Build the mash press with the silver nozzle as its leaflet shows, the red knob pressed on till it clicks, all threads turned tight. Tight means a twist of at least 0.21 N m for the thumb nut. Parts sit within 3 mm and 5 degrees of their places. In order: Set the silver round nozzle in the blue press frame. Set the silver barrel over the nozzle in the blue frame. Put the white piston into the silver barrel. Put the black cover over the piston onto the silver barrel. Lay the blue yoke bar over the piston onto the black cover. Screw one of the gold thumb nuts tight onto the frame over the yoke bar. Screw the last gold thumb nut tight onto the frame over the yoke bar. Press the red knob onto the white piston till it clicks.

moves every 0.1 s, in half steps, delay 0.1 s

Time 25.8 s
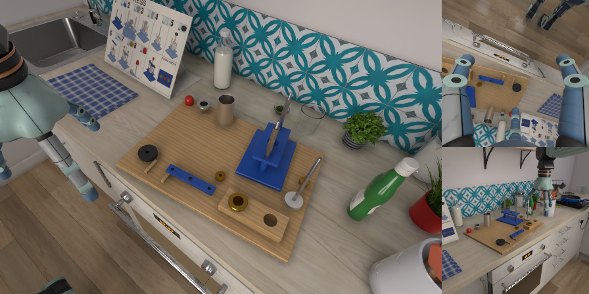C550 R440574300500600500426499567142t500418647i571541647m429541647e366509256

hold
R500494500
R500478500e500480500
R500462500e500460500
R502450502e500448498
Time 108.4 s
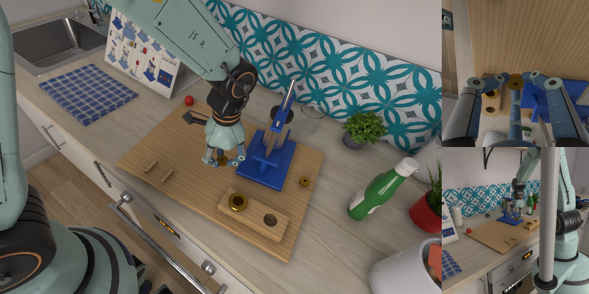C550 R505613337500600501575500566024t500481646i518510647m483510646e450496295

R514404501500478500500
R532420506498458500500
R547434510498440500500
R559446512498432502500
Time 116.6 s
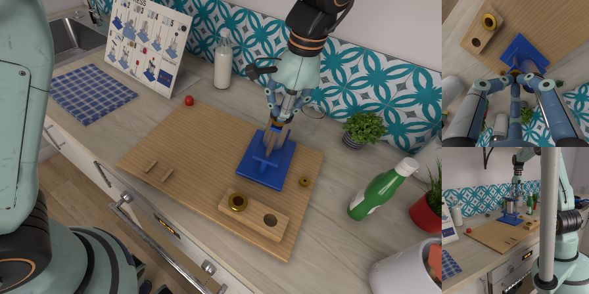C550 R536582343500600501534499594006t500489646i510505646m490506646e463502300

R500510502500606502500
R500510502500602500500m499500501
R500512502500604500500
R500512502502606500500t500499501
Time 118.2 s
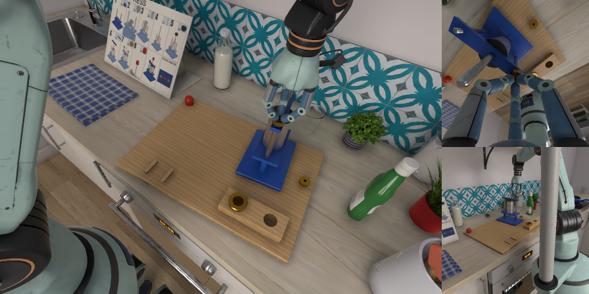C550 R536582343500600501469501405006t500489647i509506647m490506647e463502300

R502512500500560502500i502501501
hold
R504512500498506500500
Ri502501501
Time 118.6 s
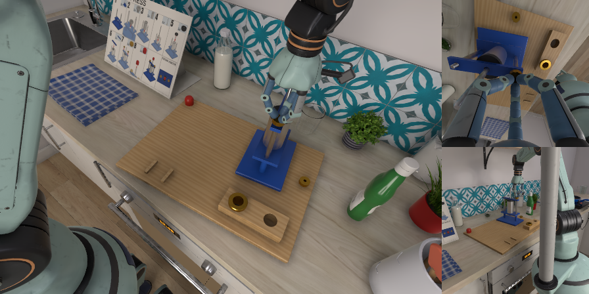C550 R536583343499600501430500429006t500489647i509505646m490506647e463502300

R502512500500500500500
hold
hold
R502502500i503502501
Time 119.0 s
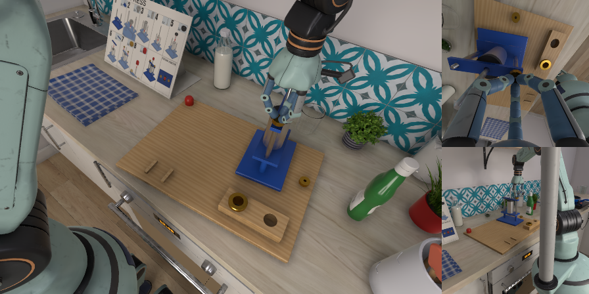C550 R535583343500600501430501429006t500489646i509505646m490506646e463502300

R504492500498492500500
R502492500500454500500
R500496500500414500500t500501500i499500500
R500498500500396500500t500502499i498499499m501500499
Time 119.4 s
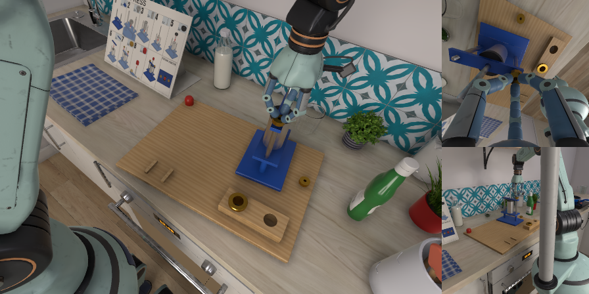C550 R536581343500600501448500415010t500486648i512507647m489506647e463502300

R500500500500390500500
R500500500500392500500
R500500500500392500500
R500500500500390500500
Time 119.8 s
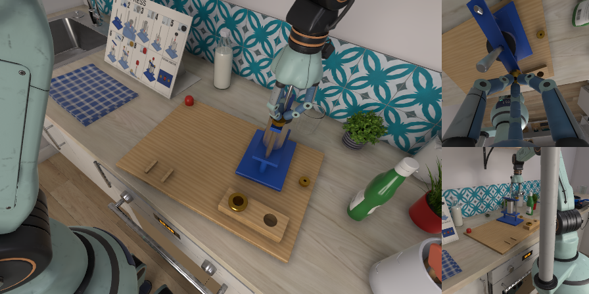C550 R536581343500600500527500404007t500488647i510506646m490506646e463502300

R500502500500390500500
R500502500500392500500
R500500500500392500500
R500500500500392500500
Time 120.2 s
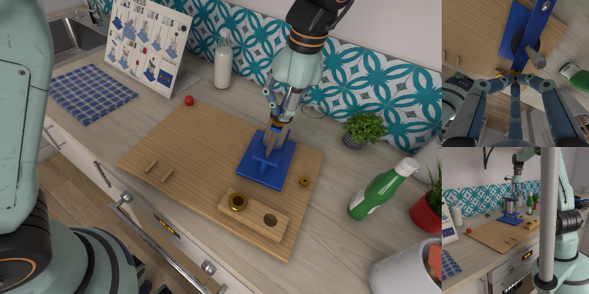C550 R536581343500600500593500463007t500488647i510506646m491506646e463502300

R500500500500390500500
R500500500500388500500
R500500500500392500500
R500500500500390500500
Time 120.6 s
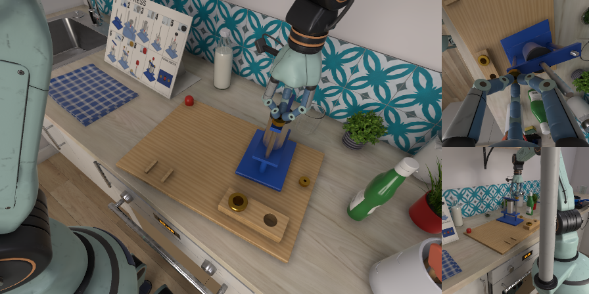C550 R536581343500600501594500534007t500488647i510506646m491506646e463502300

R500500500498390500500
R500502500498390500500
R500502500500390500500
R500500500500390500500
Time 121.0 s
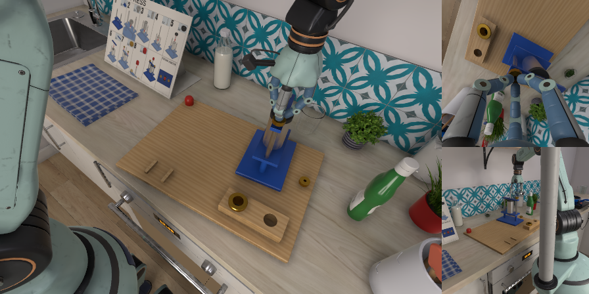C550 R536581343500600500539500592007t500488647i510506646m491506646e463502300

R500500500500390500500
R500500500500392500500
R500500500500392500500
R500500500500392500500
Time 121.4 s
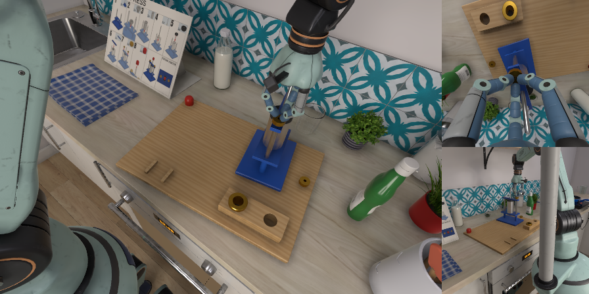C550 R536581343500600501459499591007t500488647i510506646m491506646e463502300

R500500500500390500500
R500500500500392500500
R500500500500390500500
R500500500500390498500
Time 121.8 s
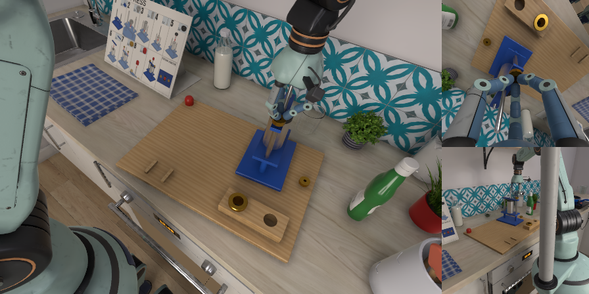C550 R536581343499600501406499533007t500488647i510506646m491506646e463502300

R500502500500398498500
R500510500500436500500
R500518500500484500500
R500514500500542500500
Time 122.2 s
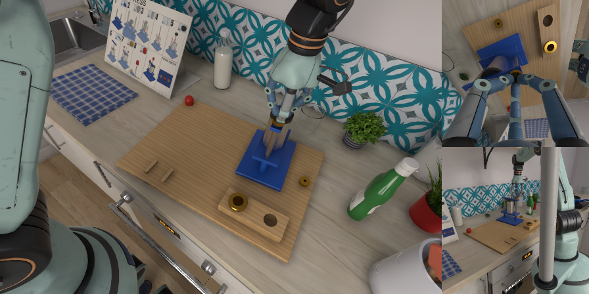C550 R536583343500600501403500474007t500489646i510506646m491506646e463502300

R498510500500588500500
R500510500500608502500i500500501m499500501
R500510500500612502500
R500510500500612502500
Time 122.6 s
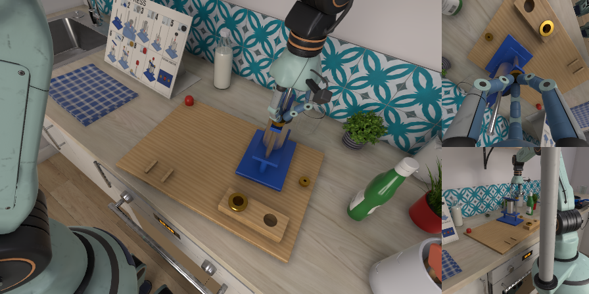C550 R536583343500600501407500536006t500489646i510506646m491505646e463502300

R500512500500612502500t500500501m499501501
R500512502500612502500
R500512502500612502500m498501501
R500512502500612502500
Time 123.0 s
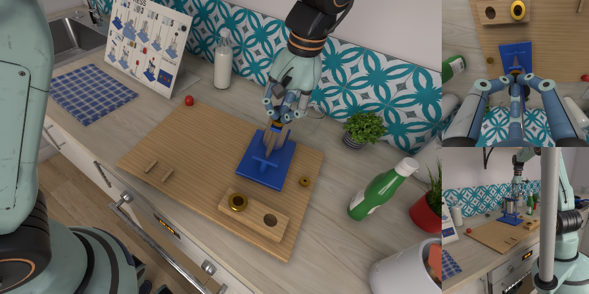C550 R536583343500600500472500596006t500489647i510505646m491506646e463502300

R500512502500612500500
R500512502500612500500
R500512502502612500500
R500512504502612502500i500501501m498501501
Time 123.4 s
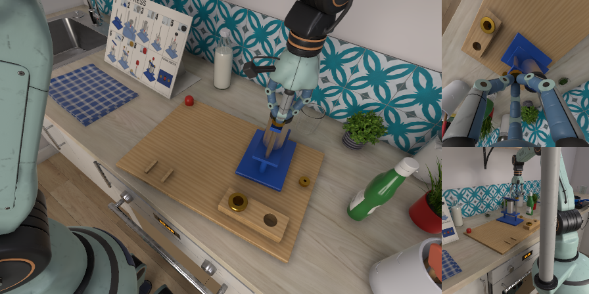C550 R536583343500600500551500586006t500489647i510505647m490506647e463502300

R502512504500614502500t500499501
R502512504500614500500
R502512502500612500500t500499500
R502512502500610500500
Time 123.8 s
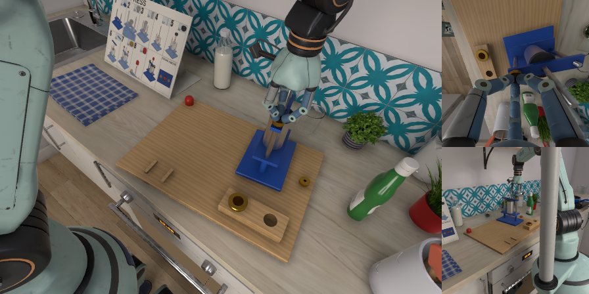C550 R536583343500600500595500530006t500489647i510505647m490505647e463502300

R502512502500612500500
R502512502500614500500
R502512502500614500500i501503501m499502501
R502512502500614500500
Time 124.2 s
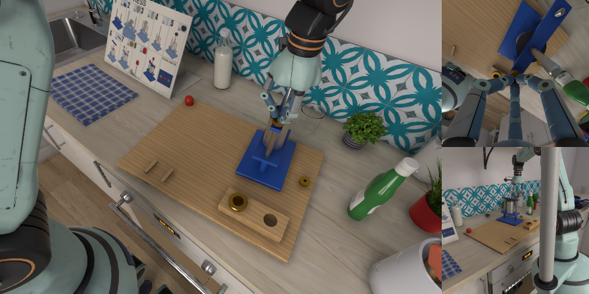C550 R536583343500600500581501442006t500488646i509505646m490505646e464502300

R502512502500612500500
R502512500500612500500m499502501
R502512500500610500500t500499501
R502512500500610500500i502503501
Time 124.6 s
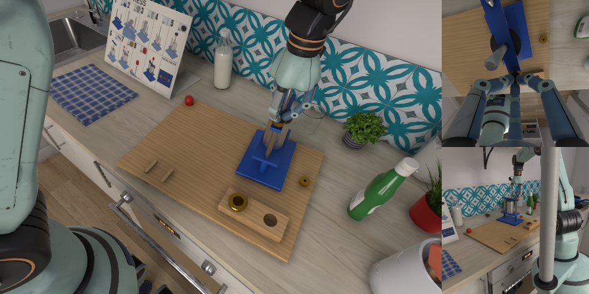C550 R536583343500600501523501403006t500489646i509505646m490505646e463502300

R502512500500612500500
R502512500500614500500i502503501
R502512500500606500500m499502501
R500512500500566502500t500498501
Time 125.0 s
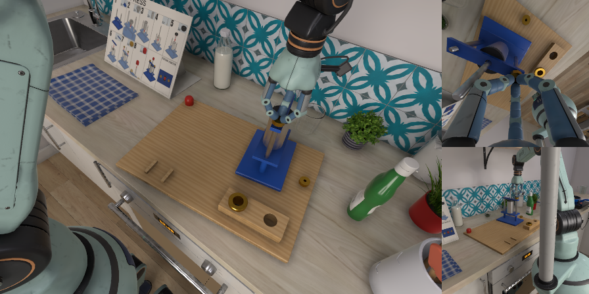C550 R536583343500600501445501417006t500489646i510505646m490506646e463502300

R500512500498524502500
hold
Ri501503502m499501502
R500510498
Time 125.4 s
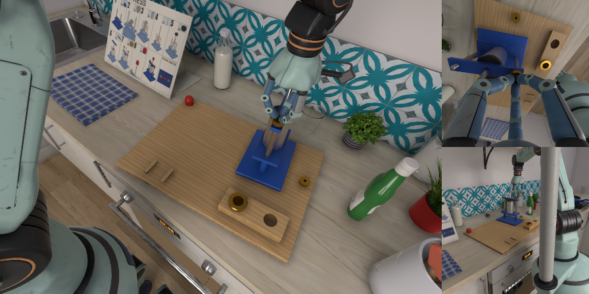C550 R536583343500600501430500429006t500489646i510505646m490506646e463502300

R500500498t500497502
R500492500500494500500t500497501
R500492500500456500500i502503501m499501501
R500496500500414500500t500501499i500499499m500499499
R500500500500396500500t500502499i499498499
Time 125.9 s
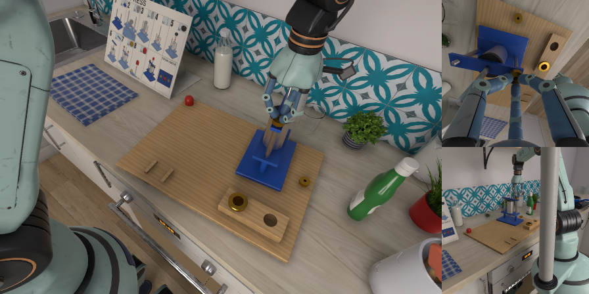C550 R536582343500600500441500419011t500486648i511508648m489507648e463502300

R500500500500390500500
R500500500500390500500
R500500500500390500500
R500500500500390500500i500499500
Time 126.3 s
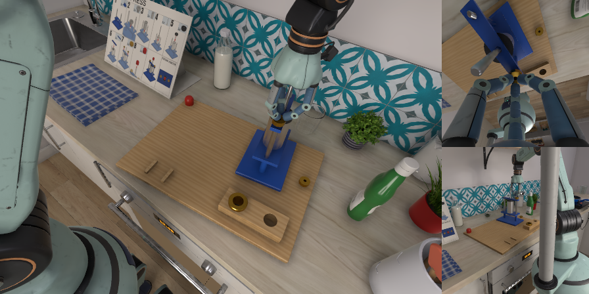C550 R536582343500600500527500404008t500488647i510507647m490506647e463502300

R500500500500392500500
R500502500500390500500
R500502500500388500500
R500500500500390502500
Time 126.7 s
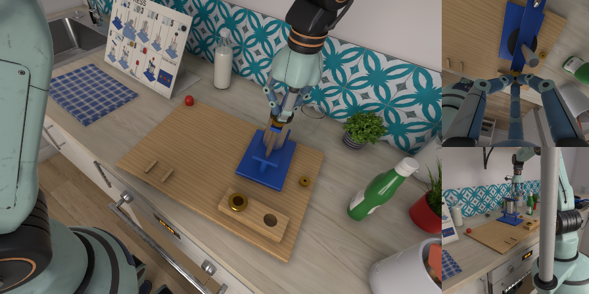C550 R536582343500600500589500454007t500488647i510506647m490506647e463502300

R500500500500392502500
R500500500500392500500
R500500500500390500500
R500500500500390500500
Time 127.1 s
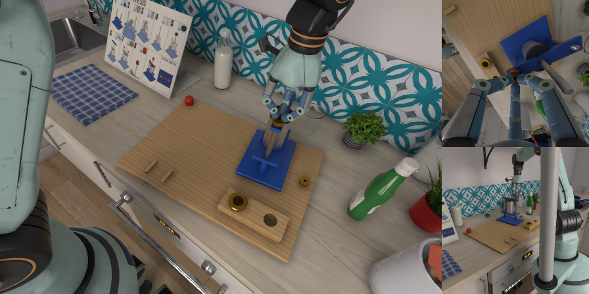C550 R536582343500600500597500524007t500488647i510506647m490506647e463502300

R500502500500388500500
R500500500500392500500
R500500500500390500500
R500500500500390500500
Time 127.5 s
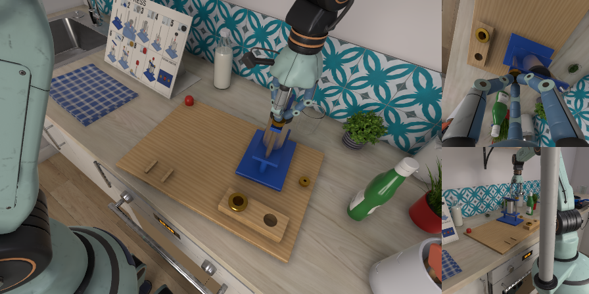C550 R536582343500600500548500588007t500488647i510506647m490506647e463502300

R500500500500390500500
R500500500500390500500
R500500500500392500500
R500500500500390500500
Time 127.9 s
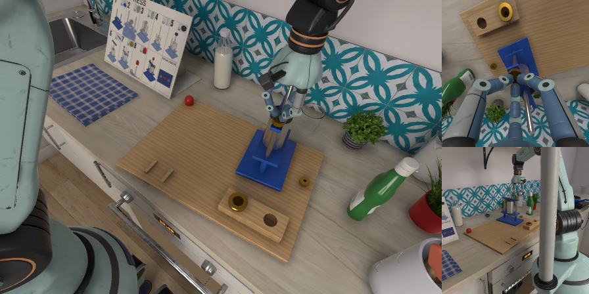C550 R536582343500600501469499595007t500488647i510506647m490506647e463502300

R500500500500390500500
R500502500500390500500
R500500500500392500500
R500500500500390498500
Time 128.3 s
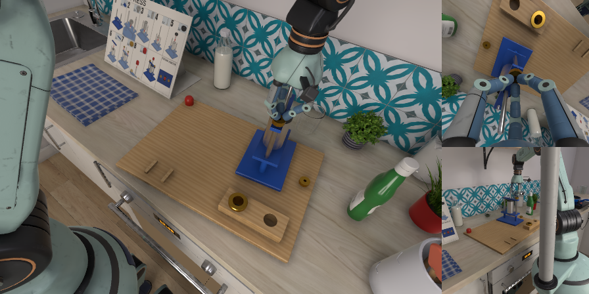C550 R536582343499600500409499542007t500488647i510506647m490506647e463502300

R500502500500398498500
R500510500500436500500
R500518500500484500500
R500514500500542500500
